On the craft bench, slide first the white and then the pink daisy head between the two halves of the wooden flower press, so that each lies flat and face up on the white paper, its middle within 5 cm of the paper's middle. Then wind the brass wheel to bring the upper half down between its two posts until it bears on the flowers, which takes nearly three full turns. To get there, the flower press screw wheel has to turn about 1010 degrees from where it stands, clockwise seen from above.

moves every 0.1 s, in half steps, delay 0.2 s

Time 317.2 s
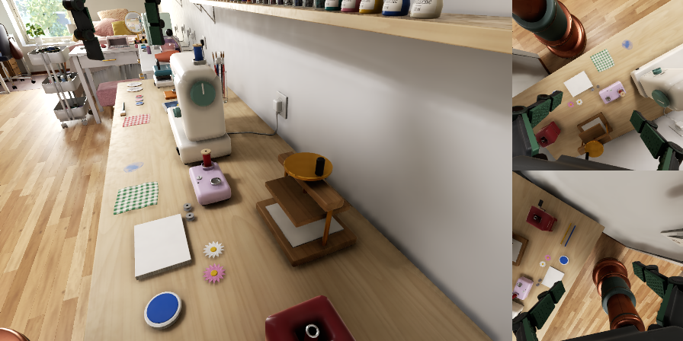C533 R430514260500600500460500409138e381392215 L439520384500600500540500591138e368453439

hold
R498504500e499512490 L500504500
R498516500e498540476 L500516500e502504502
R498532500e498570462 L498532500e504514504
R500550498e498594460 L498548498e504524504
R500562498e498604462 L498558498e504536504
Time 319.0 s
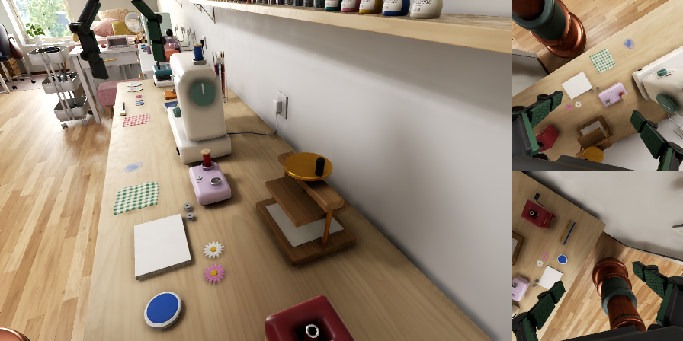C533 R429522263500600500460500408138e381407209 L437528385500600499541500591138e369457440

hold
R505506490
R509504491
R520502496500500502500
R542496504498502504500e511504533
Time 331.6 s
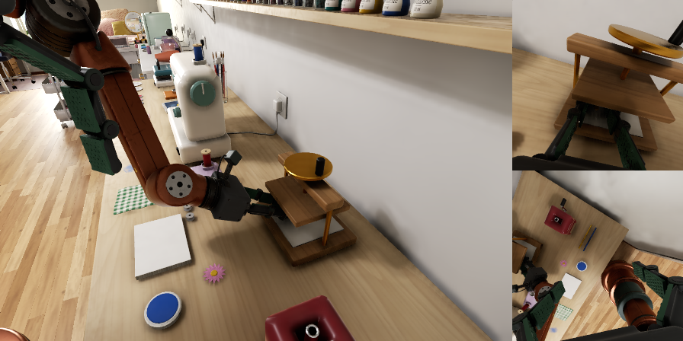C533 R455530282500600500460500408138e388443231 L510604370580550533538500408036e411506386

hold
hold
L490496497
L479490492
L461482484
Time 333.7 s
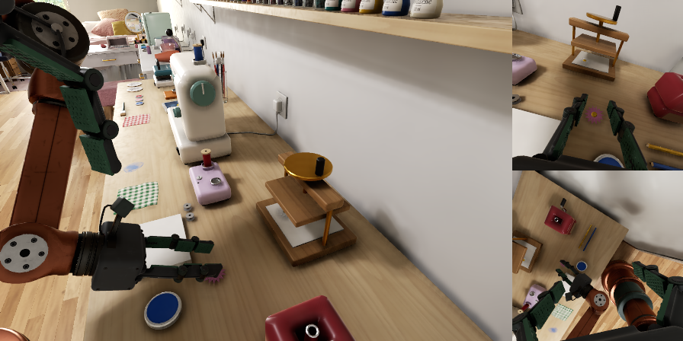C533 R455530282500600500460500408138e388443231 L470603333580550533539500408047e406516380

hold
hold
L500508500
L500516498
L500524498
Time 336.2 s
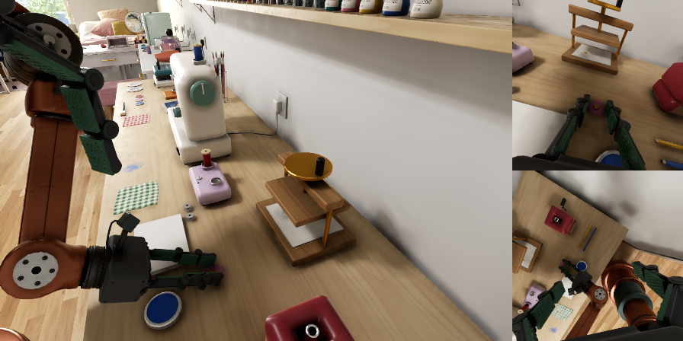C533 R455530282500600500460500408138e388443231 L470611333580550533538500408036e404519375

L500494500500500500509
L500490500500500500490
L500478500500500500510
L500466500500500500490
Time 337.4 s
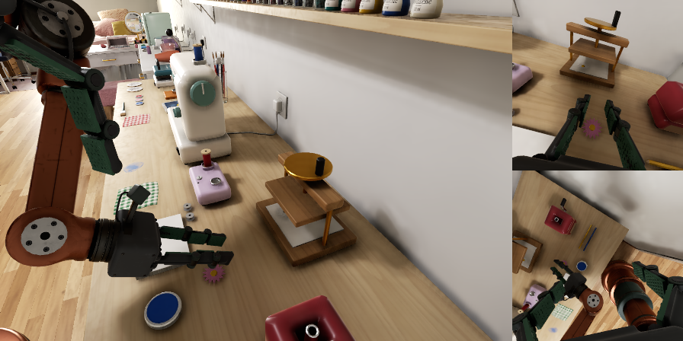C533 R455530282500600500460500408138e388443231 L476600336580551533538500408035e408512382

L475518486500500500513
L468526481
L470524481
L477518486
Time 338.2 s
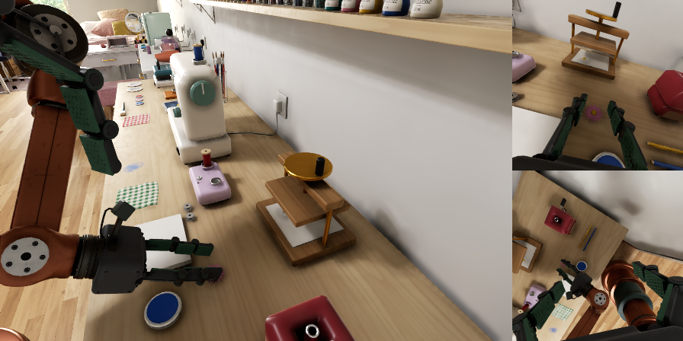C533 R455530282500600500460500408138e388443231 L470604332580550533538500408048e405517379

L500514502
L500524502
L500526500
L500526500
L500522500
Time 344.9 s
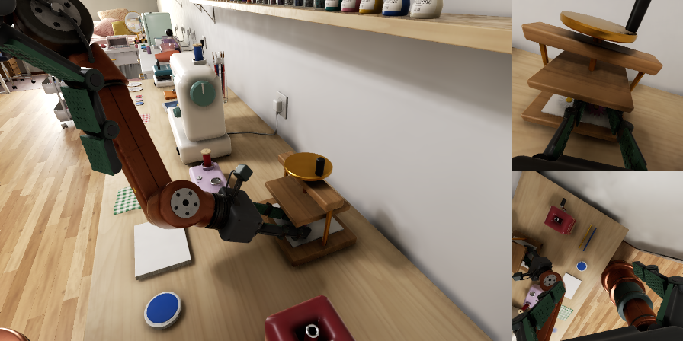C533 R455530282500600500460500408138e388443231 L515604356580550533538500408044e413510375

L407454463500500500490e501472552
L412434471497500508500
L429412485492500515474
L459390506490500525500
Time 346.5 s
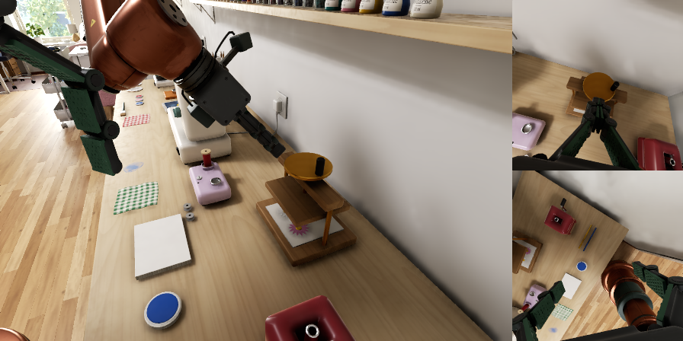C533 R455530282500600500460500408138e388443231 L504558359559577525539500408000e416469408

L518502506
L537506514e509496489
L568510525e516506475
L587514533e521510468
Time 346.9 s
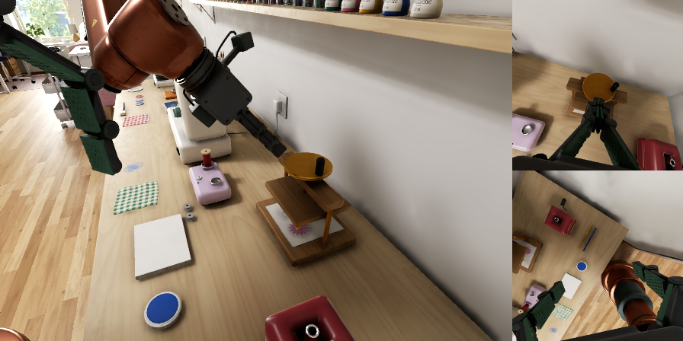C533 R455530282500600500460500408138e388443231 L504558360559577524538500408000e416469408

L601518534
L604518528
L599516512
L585514490
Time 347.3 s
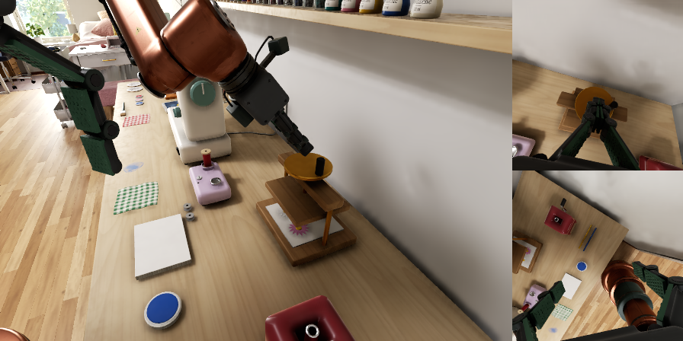C533 R455530282500600500460500408138e388443231 L518560365559577525539500408000e420471403

L546508456
L501504432
L457500430
L429498449
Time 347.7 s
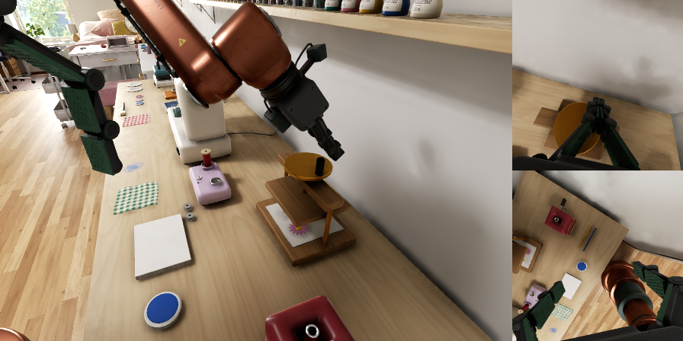C533 R455530282500600500460500408138e388443231 L533563364559577524539500408000e425476392

L402500476
L388502495
L395502524
L419500550
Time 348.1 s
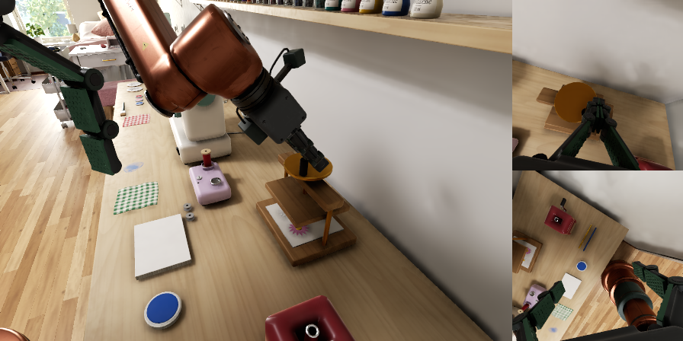C533 R455530282500600500460500408138e388443231 L521563354560576524538500408000e424476393

L453500574
L482500585
L509500591
L530500589
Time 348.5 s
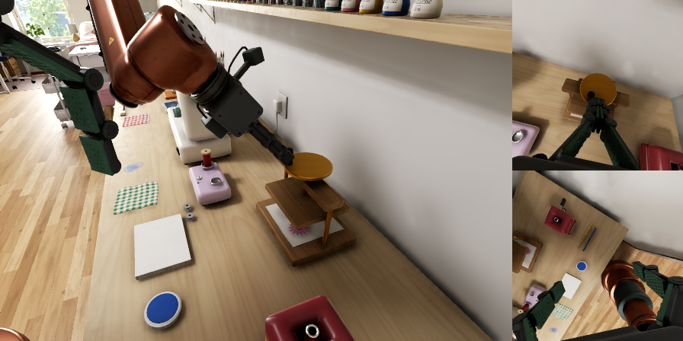C533 R455530282500600500460500408138e388443231 L508563362560576524538499408000e417473406

L553498571502500500500e502486502
L572498545
L597498519
L611498497
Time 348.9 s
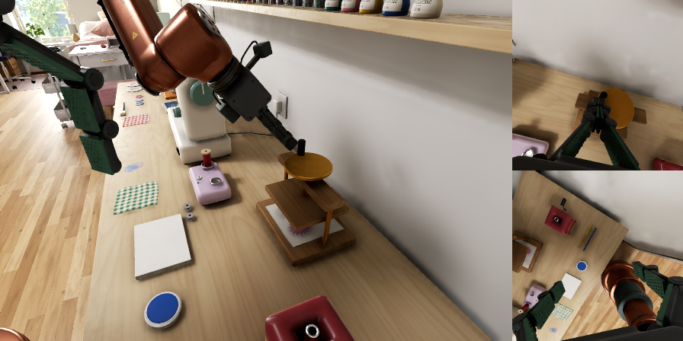C533 R455530282500600500460500408138e388443231 L514564377559577525538500408000e414469411

L599498469
L574498443
L538498421
L511498411
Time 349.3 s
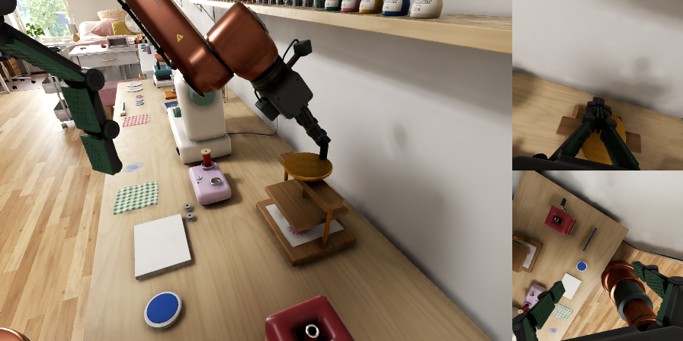C533 R455530282500600500460500408138e388443231 L531564376559577525538500408000e421473400

L483498408
L462498412
L440500434
L424500458
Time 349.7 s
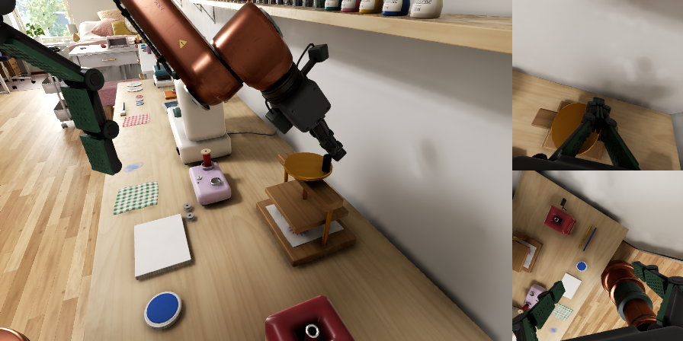C533 R455530282500600500460500408138e388443231 L534563363559577525538500408000e425476390

L401502486
L387502505
L400500535
L428500559
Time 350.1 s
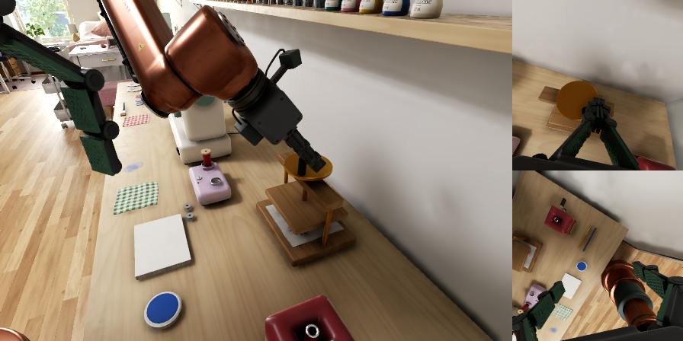C533 R455530282500600500460500408138e388443231 L519563354560576525538500408000e424476394

L462500585e466466561
L489500593
L517498592
L540500582
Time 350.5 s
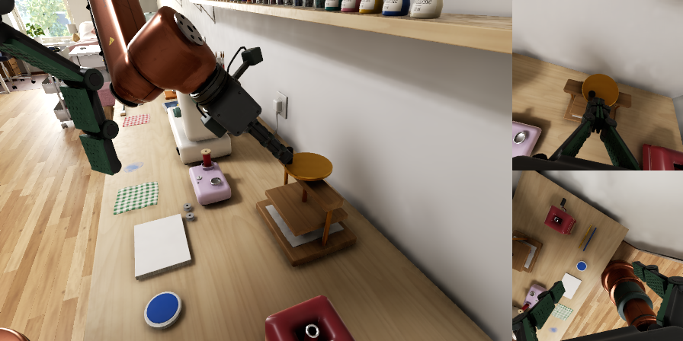C533 R455530282500600500460500408138e388443231 L508563364560576525538500408000e417472406

L563500558
L579498534
L598498505
L608498486
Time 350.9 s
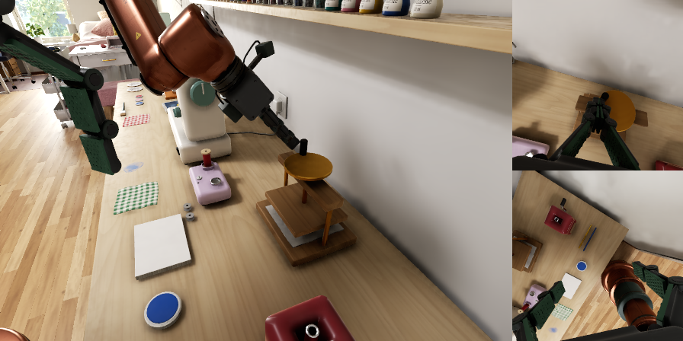C533 R455530282500600500460500408138e388443231 L515564378559577525538500408000e415469410

L594496461
L566496436
L531498413
L503498402
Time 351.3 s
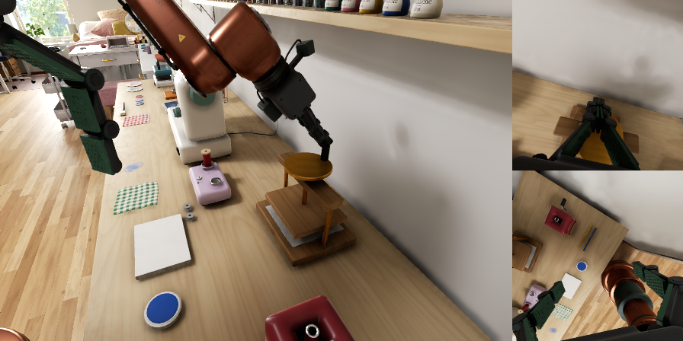C533 R455530282500600500460500408138e388442231 L532564375559577525538500408000e421473399

L477498407
L453500423
L431502449
L414502474e484484543
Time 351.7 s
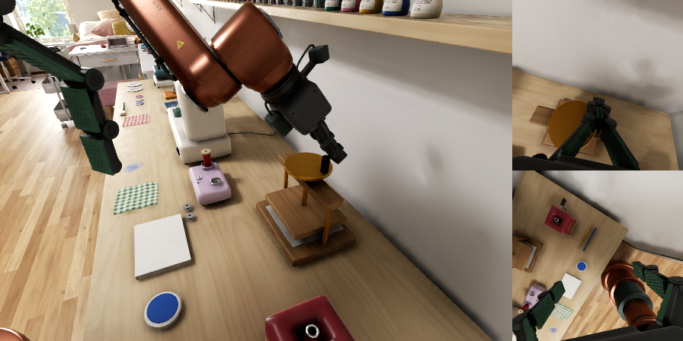C533 R455530282500600500460500408138e388442231 L532563359559576525538500408000e426476389

L398502496
L390500518
L407500543
L437500566
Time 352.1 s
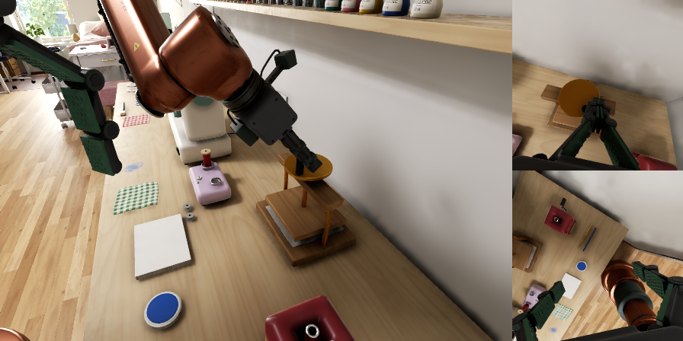C533 R455530282500600500460500408138e388443231 L518563355560576525538500408000e424474395

L473500588
L499500596
L525500591
L549498573
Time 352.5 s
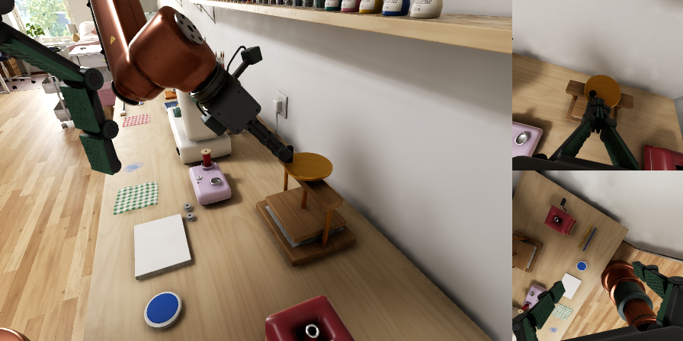C533 R455530282500600500460500408138e388443231 L508564366560576525538500408000e417470407

L570498547
L584498520
L599498495
L605496476
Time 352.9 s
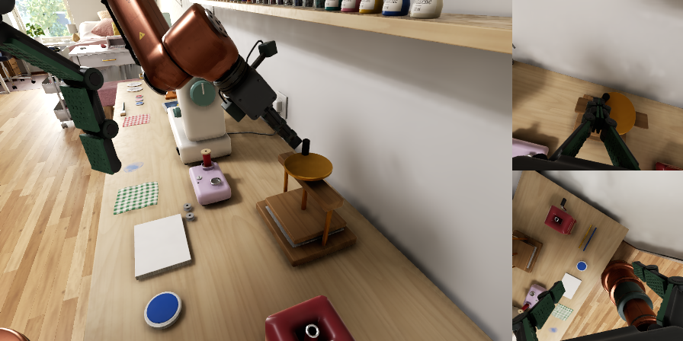C533 R455530282500600500460500408138e388443231 L514564377559576525538500408000e415468410

L587496452
L557496433
L523498430
L504498436
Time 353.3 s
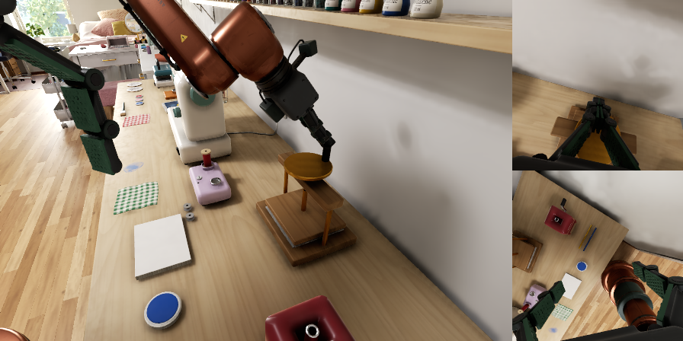C533 R455530282500600500460500408138e388443231 L533563374559577525538500408000e422473398

L497498451
L496500457
L497500472
L496502476
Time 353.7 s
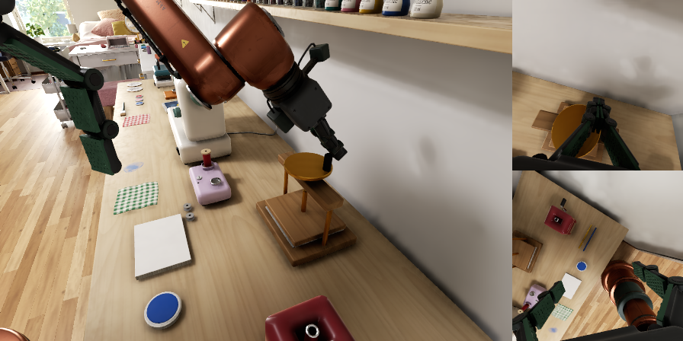C533 R455530282500600500460500408138e388443231 L534563364559576525538500408000e426476390

hold
hold
hold
L496502498
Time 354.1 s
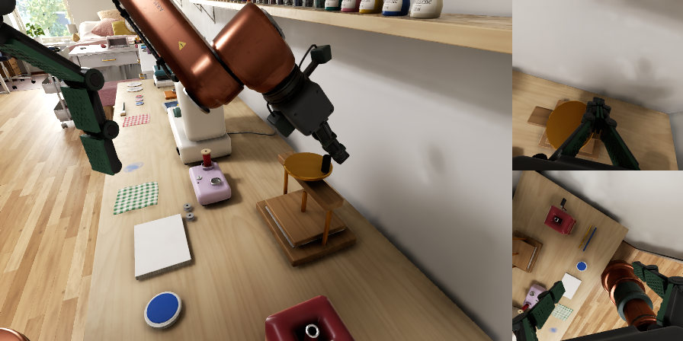C533 R455530282500600500460500408138e388443231 L534563361560576525538500408000e426476388

hold
L496502500
L499502514
L497500528
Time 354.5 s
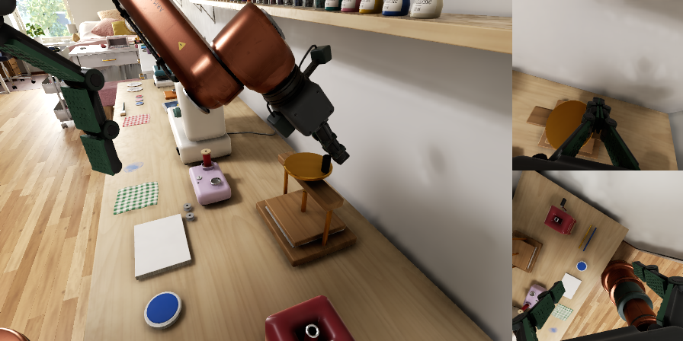C533 R455530282500600500460500408138e388443231 L534563360560576525538500408000e426476388

L487496547
L471490549
L443482533e476464564
L417476506500500500510
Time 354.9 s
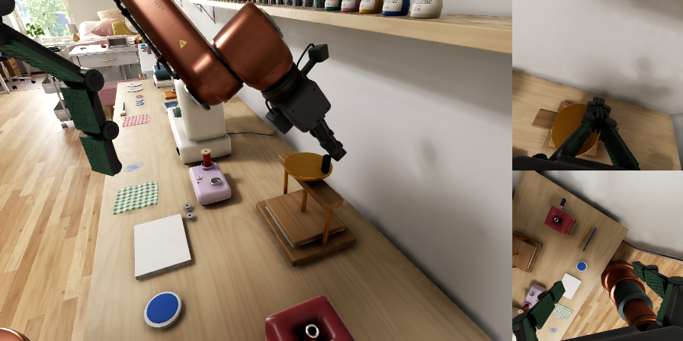C533 R455530282500600500460500408138e388443231 L533563365560576525538500408000e425476390

L398470478500500500509
L389466461500500500538
L382464452
L380462448500500502540
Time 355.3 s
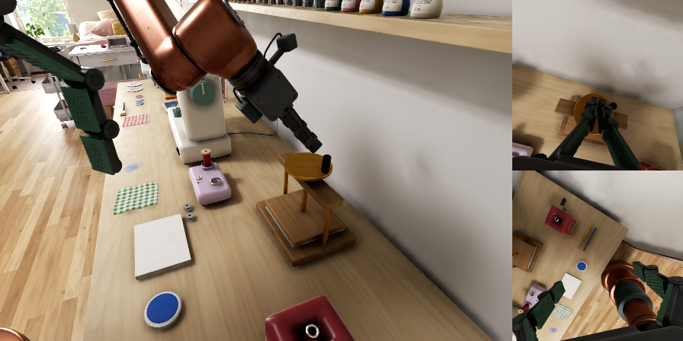C533 R455530282500600500460500408138e388443231 L519559366560576525538500408007e421469402

L378462448500500502540
L386464449500500502540
L408472459500498502540
L435478470500498502540
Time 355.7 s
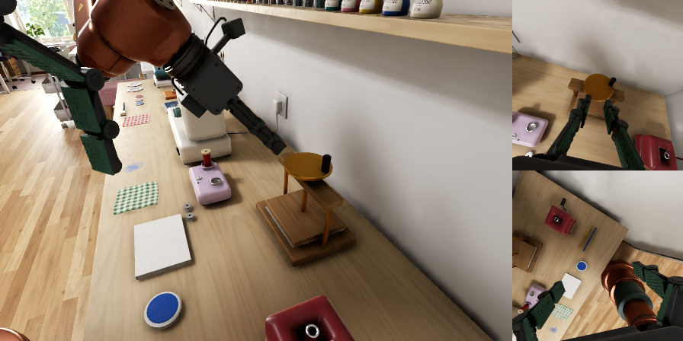C533 R455530282500600500460500408138e388443231 L499553357560576524538500407035e417465409

L464488482500498502532
hold
hold
hold
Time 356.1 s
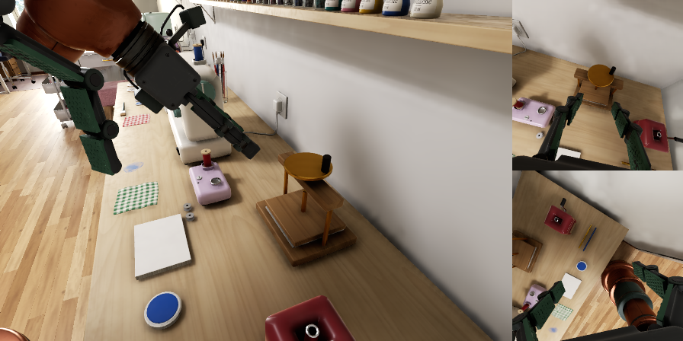C533 R455530282500600500460500408138e388443231 L488549353559577524538500408071e415463411

hold
hold
hold
hold
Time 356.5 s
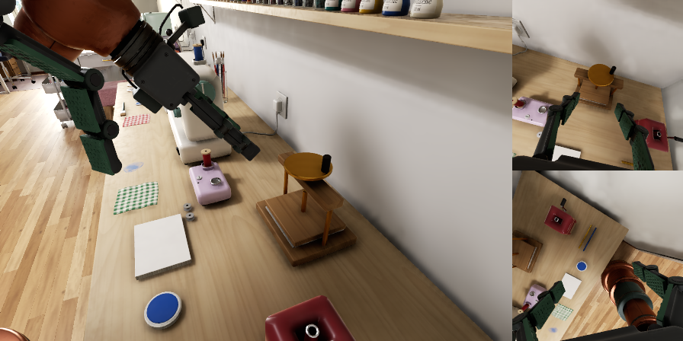C533 R455530282500600500460500408138e388443231 L488549352559577525538500408080e415463411

hold
hold
L498500500
hold
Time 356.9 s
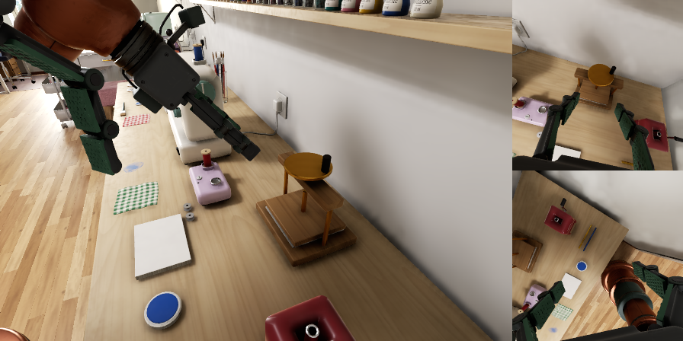C533 R455530282500600500460500408138e388443231 L488549352559577525538500408080e415463411

done
